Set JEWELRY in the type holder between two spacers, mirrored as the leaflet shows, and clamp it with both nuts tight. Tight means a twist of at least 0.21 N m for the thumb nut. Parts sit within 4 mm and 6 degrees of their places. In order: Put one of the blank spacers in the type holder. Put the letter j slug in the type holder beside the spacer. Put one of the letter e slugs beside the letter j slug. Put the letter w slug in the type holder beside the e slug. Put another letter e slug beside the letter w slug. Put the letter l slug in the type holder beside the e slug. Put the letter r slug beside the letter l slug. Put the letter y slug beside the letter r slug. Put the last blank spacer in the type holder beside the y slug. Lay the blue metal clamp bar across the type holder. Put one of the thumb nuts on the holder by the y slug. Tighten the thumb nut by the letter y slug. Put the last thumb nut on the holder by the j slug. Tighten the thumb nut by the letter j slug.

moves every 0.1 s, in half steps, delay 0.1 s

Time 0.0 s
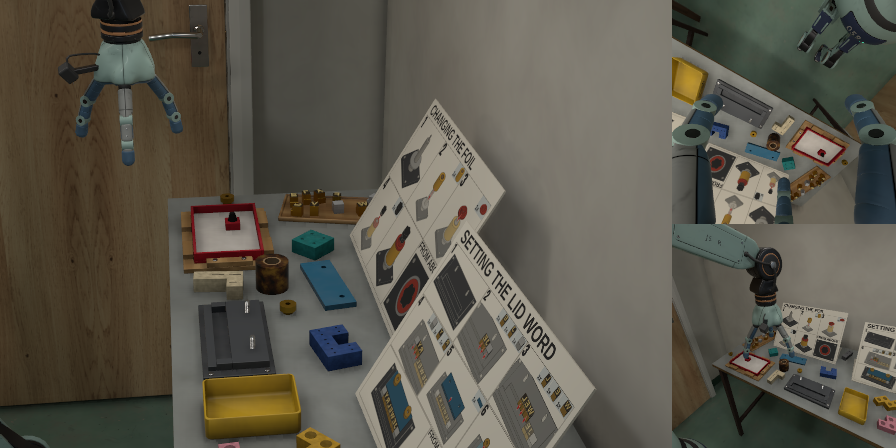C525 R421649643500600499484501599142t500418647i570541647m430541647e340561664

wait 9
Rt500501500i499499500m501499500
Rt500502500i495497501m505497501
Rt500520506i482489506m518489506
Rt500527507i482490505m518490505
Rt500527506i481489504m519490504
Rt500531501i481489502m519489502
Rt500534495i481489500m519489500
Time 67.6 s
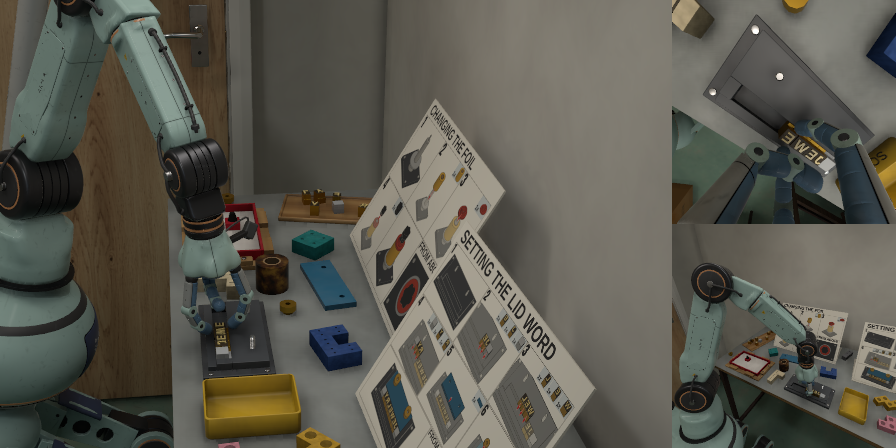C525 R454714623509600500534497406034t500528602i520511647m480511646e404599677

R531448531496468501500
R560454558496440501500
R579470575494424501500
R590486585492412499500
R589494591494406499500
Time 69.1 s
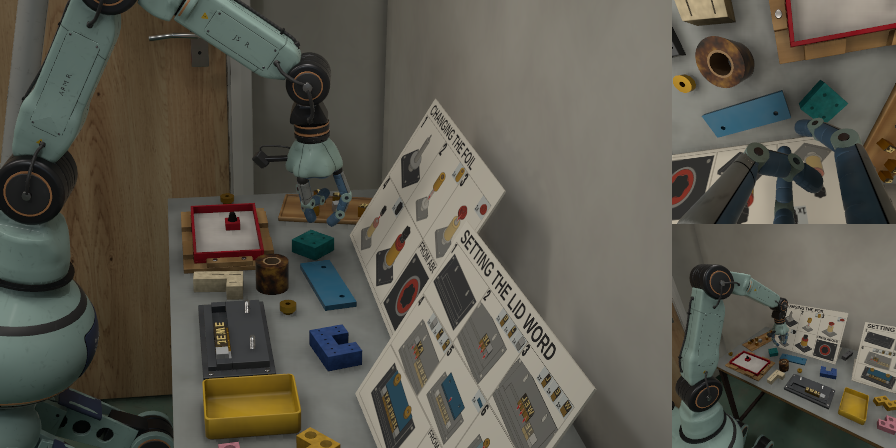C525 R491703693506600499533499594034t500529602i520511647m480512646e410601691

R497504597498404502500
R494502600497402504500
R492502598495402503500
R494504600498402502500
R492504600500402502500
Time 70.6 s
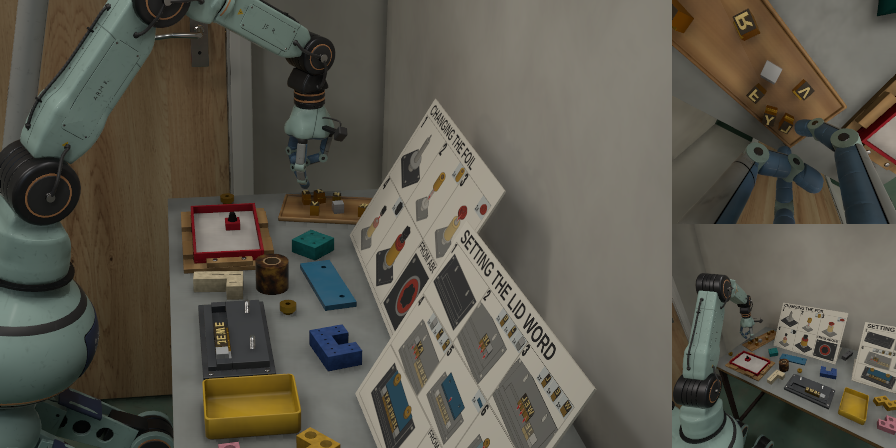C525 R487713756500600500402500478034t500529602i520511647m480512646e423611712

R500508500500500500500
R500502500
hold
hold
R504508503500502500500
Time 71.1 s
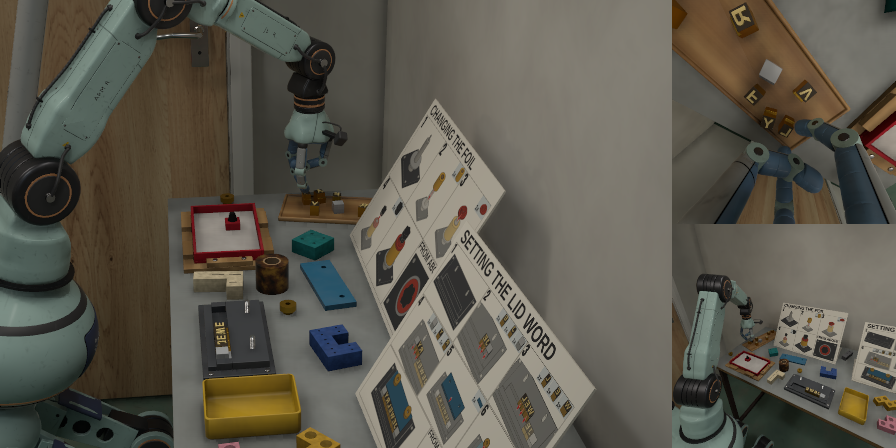C525 R487714756500600500402500478034t500529602i520511647m480512646e423611712

R507518507
R507522505500502500500
R502518502
R498514500
R500510500
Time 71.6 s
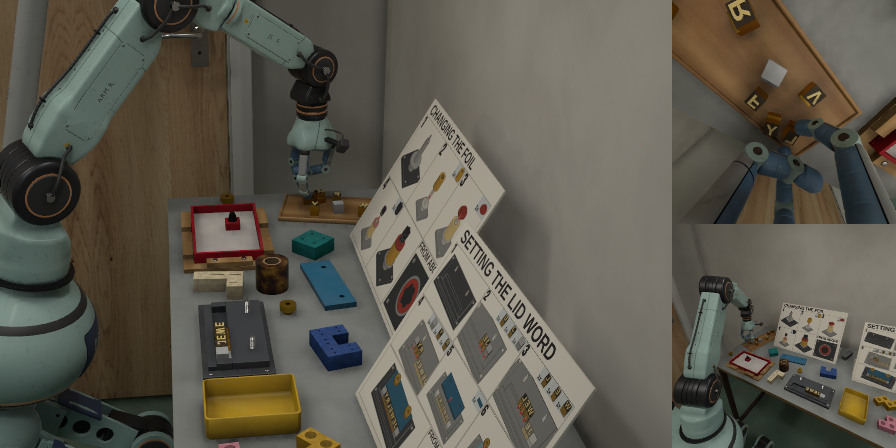C525 R488719757500600500402500479034t500529602i520511647m480512646e425614714

hold
R500502500
hold
hold
Ri494496499m506496500
hold
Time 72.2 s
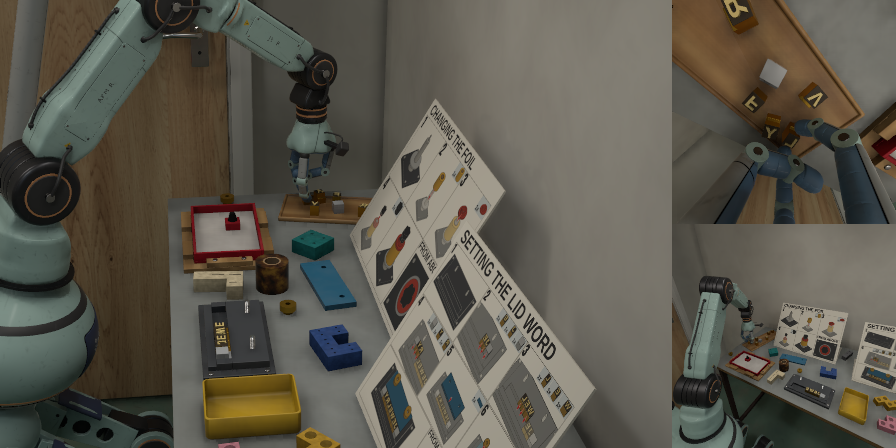C525 R488719757500600500402500479032t500529602i519511647m481511646e425614714

hold
Ri496498500m504498500
Ri494498499m507497499
Ri491498499m509497499
Ri489497497m511497498
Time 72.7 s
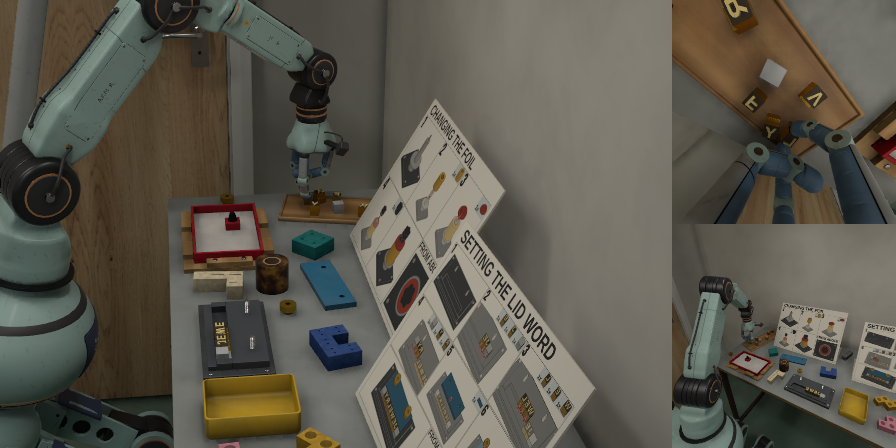C525 R488719757500600500402500479026t500529602i516508648m485507648e425614714

Ri487497495m512498496
Ri486498493m513499494
hold
hold
R500478500
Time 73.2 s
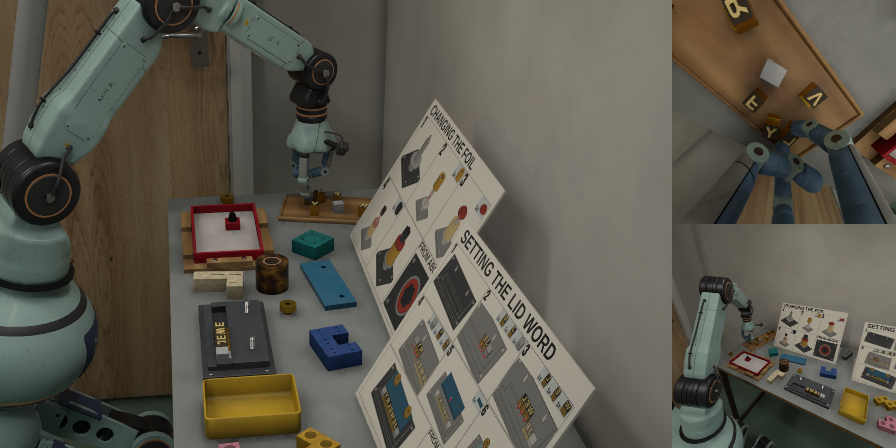C525 R488719756500600500402500479025t500528602i516508648m487506647e425614714

R501452496500504500500
R499428482500520498500
R496420461503540494500
R494444436503564492500
R493476418506584491500
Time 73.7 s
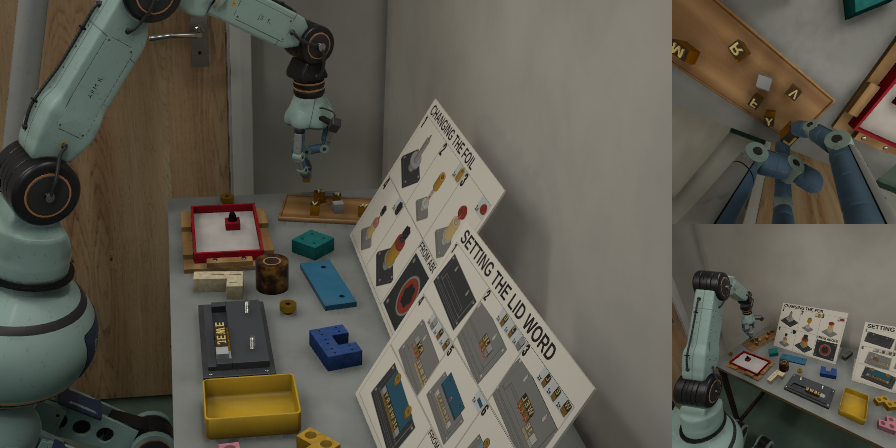C525 R487703748504600501401504509025t500529602i516509648m487506647e416606706

R494490410507594491500
R494492410509594491500
R492492410509592491500
R492494410511592492500
R492494410515592492500
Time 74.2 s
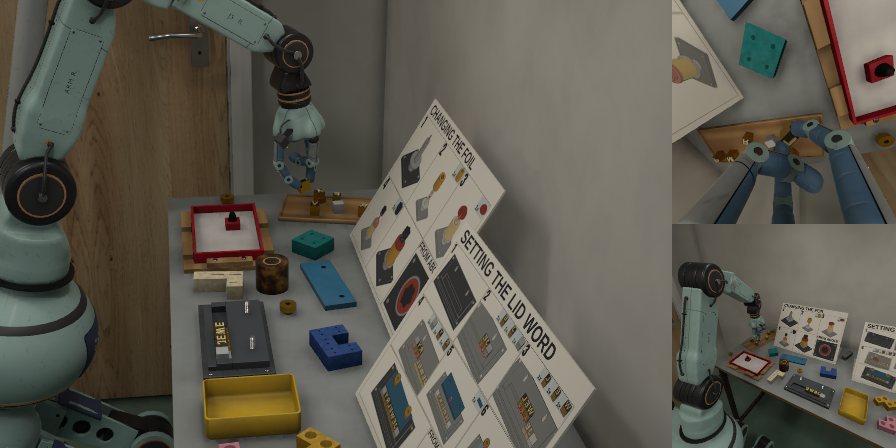C525 R485701723516599503446506584025t500529602i516509648m487506647e403598695

R490494409517592493500
R490494409519592493500
R488492407521594493500
R488492407523592494500
R488494407525590494500
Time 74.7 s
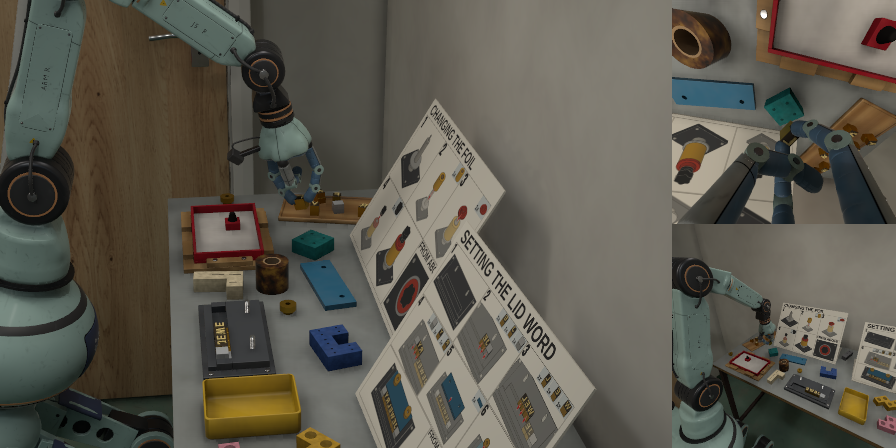C525 R482699698526596505531487594025t500529602i516509648m487506647e391595690

R486496407527590494500
R485496406527590496500
R481498406529590497500
R474500407533590497500
R468502408535590499500
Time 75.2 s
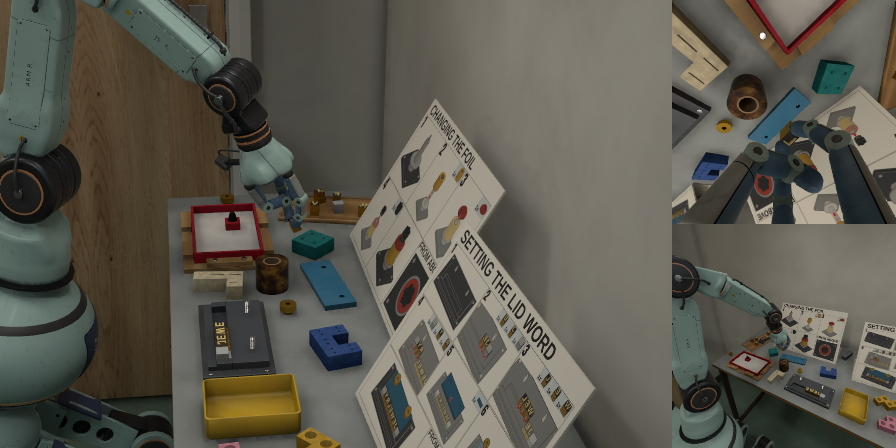C525 R477698672536593506589464529025t500528602i516509648m487505647e385594692

R464504409534590501500
R456508408536592504500
R449510411536588504500
R443512412536590504500
R442514418536586506500
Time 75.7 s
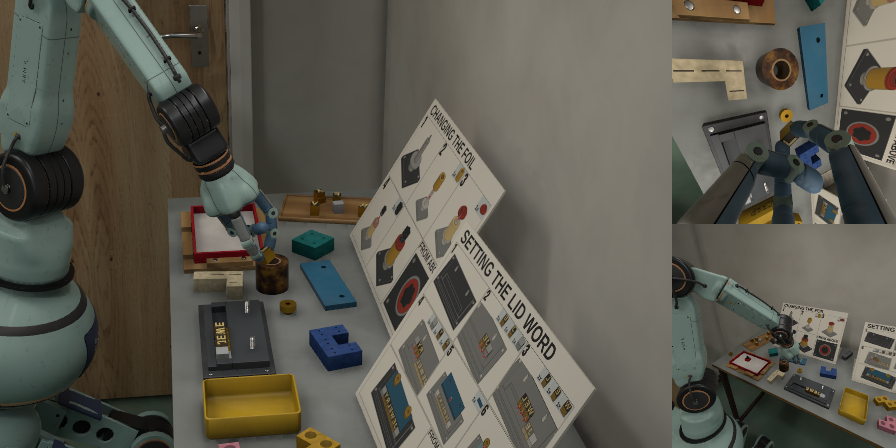C525 R464700647540591506575471440025t500529602i516509648m487505647e388594693

R445514424533578507500
R452514436529568507500
R461522449521554505500
R472532461515540504500
R485536477510522504500
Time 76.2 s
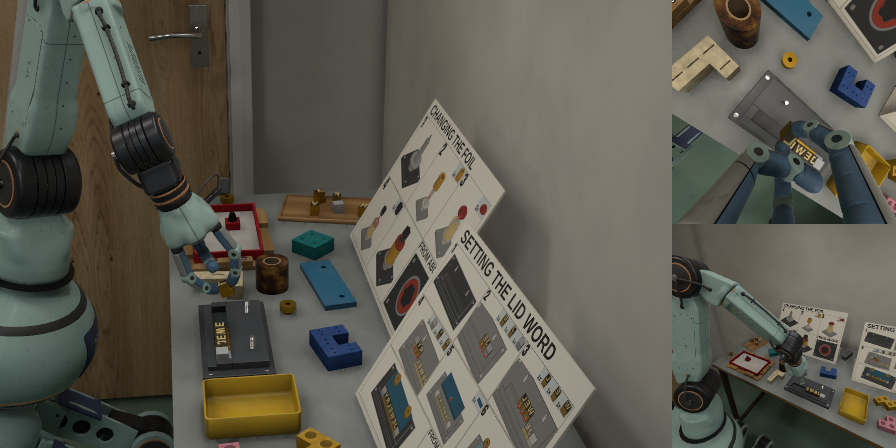C525 R452706630540592506527495404025t500529602i516509648m487506647e394595686

R493534491504510503500
R496526499
R500520502498500500500
R500512500
R500508500
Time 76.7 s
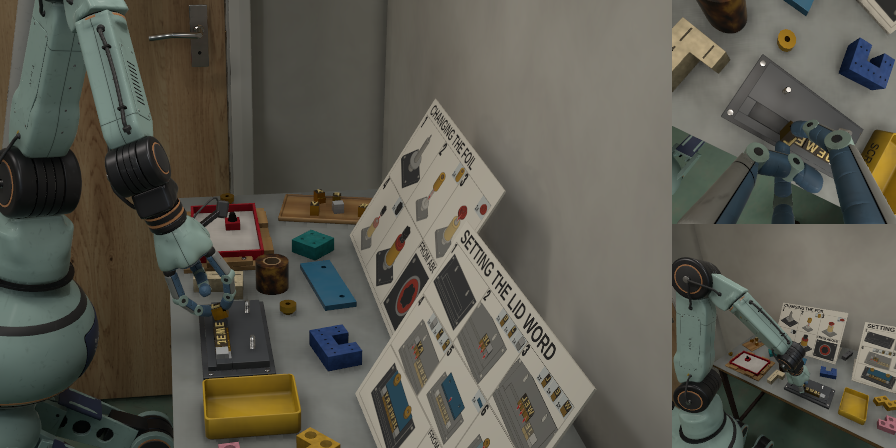C525 R451712629539592506523496403025t500528602i516509648m487506647e397596682

hold
hold
hold
R499502496492488499500
R499504494486480498500
R499508496490486498500
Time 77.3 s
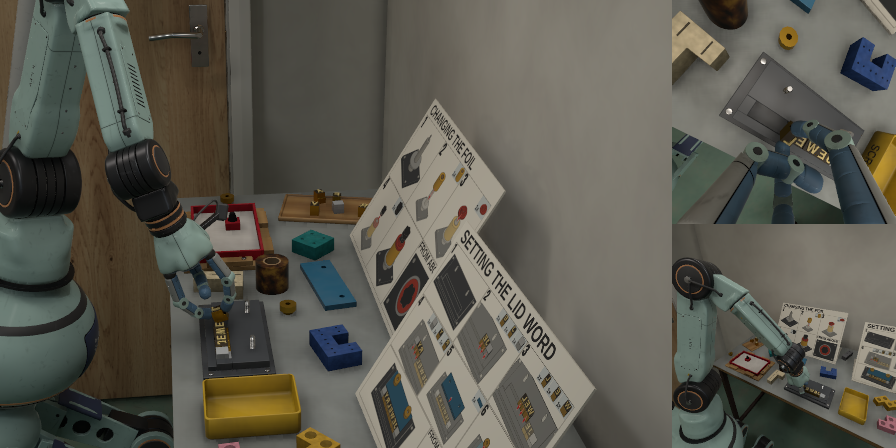C525 R451713629540592504531491405025t500528602i516509648m487506647e397596682

R498512498496494499500
R500510500
R500508500
R496504499
R496502499
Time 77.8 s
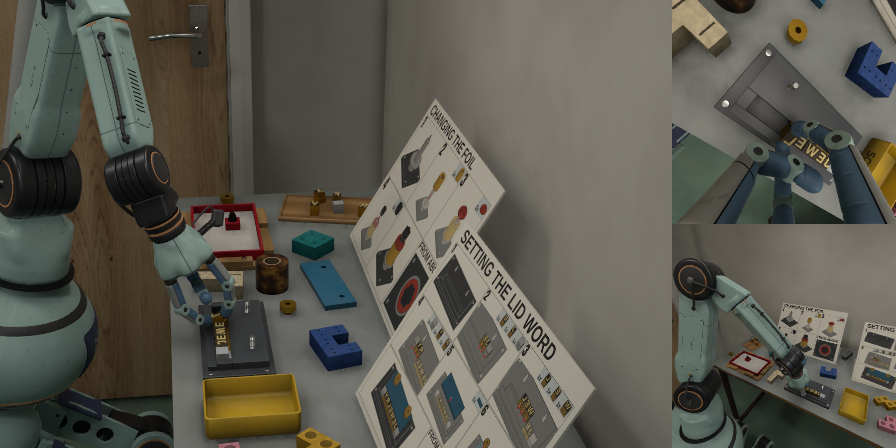C525 R451716628540592504533489406025t500529602i516509648m487505647e398597680

R498502502499500504500
R502500502498500510500
R506500501497500522500
R510500500495500532500
R512500500495500534500
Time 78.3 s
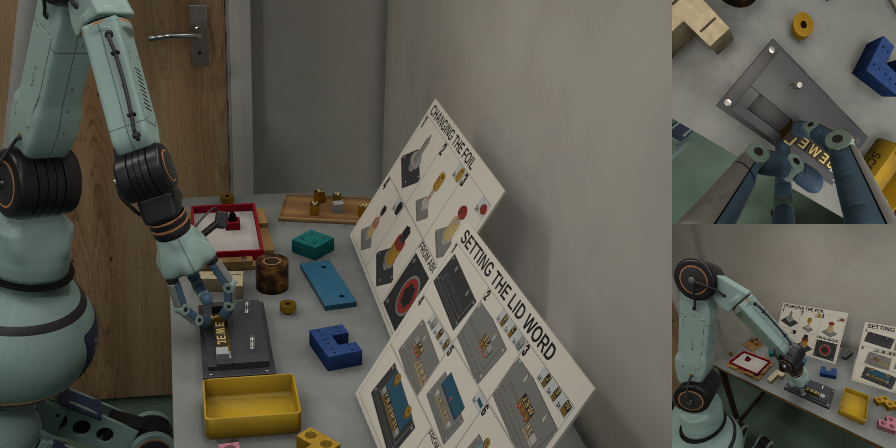C525 R451716628529596502534492406025t500529602i516509648m487506647e400597681

R512500498495500532500
R509502497497502520500
R505502497499502508500
R500502498500500502500
hold
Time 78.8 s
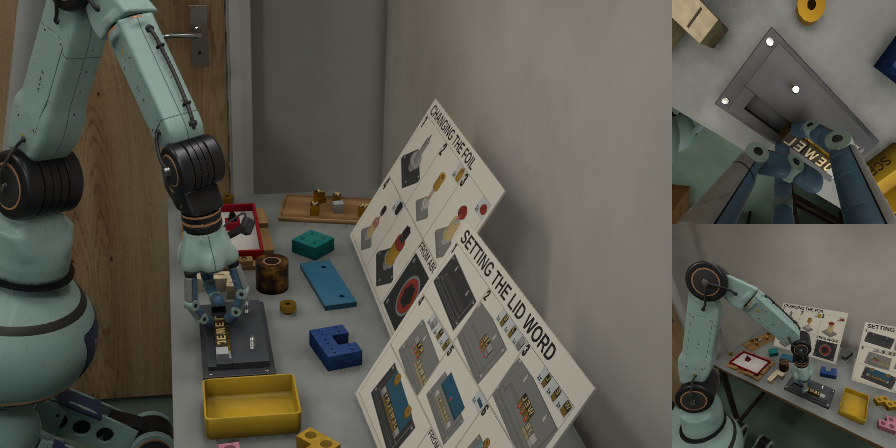C525 R453717628510600499535496406025t500528602i516509648m487505647e403598679

hold
hold
Ri506503500m492505499
Ri509505500m493504499
Ri509505500m493504499
